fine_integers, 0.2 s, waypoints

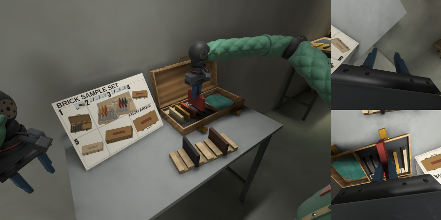R 689 -120 178, -1 0 -100, 17 99 0, 14. L 651 532 213, 0 0 -100, -46 89 0, 48. Camera 242 434 577, 65 -52 -56, -65 -76 -5
68876,-11959,17815,-2677,-31209,-15,1353,65092,53160,21340,7459,-30496,7,4791

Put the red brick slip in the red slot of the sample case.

72606,-15397,17082,-2616,-31262,33,0,65101,53140,21366,7520,-30477,-26,4791
